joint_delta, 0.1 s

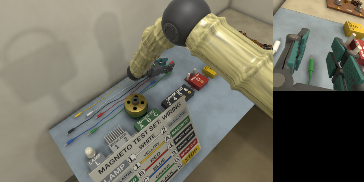R joints 107 3 -5 79 -72 -70 -30, 795 -508 864, -16 -91 -39, -98 18 0, 43. Torso joints 692. Camera 371 102 1626, 45 -38 -81, -71 -70 -7

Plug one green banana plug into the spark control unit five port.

R492498498498500502505477
